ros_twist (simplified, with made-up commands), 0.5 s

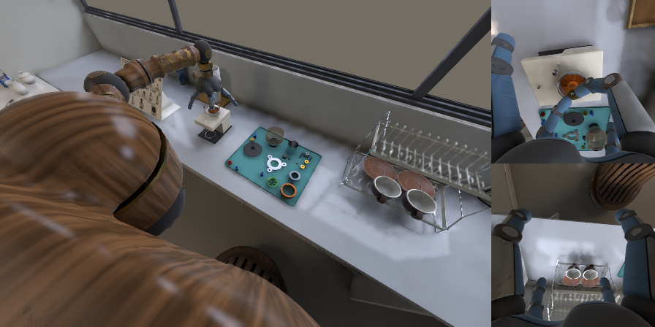R 365 -468 1303, 0 0 -100, 61 79 0, 195, tips 0 -110 179, 109 0 179, 0 109 179, -109 0 179. L 651 665 1063, 0 0 -100, 75 66 0, 15, tips 0 17 164, 131 0 168, 0 -17 164, -132 0 168. Base. Camera 93 42 1653, 47 33 -82, 57 -82 0

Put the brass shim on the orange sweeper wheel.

right_twist: {linear: {x: 0.000, y: 0.000, z: 0.000}, angular: {x: 0.00, y: 0.00, z: 0.00}}
right_gripper: {position: 0.195}
right_thumb: {thumb_x: 0.000, thumb_y: 0.000, thumb_z: 0.000}
right_index: {index_x: 0.000, index_y: 0.000, index_z: 0.000}
right_middle: {middle_x: 0.000, middle_y: 0.000, middle_z: 0.000}
right_ring: {ring_x: 0.000, ring_y: 0.000, ring_z: 0.000}
left_twist: {linear: {x: 0.000, y: 0.000, z: -0.023}, angular: {x: 0.00, y: 0.00, z: 0.00}}
left_gripper: {position: 0.000}
left_thumb: {thumb_x: 0.000, thumb_y: 0.000, thumb_z: 0.000}
left_index: {index_x: 0.000, index_y: 0.000, index_z: 0.000}
left_middle: {middle_x: 0.000, middle_y: 0.000, middle_z: 0.000}
left_ring: {ring_x: 0.000, ring_y: 0.000, ring_z: 0.000}
cmd_vel: {linear: {x: 0.000, y: 0.000}, angular: {z: 0.000}}
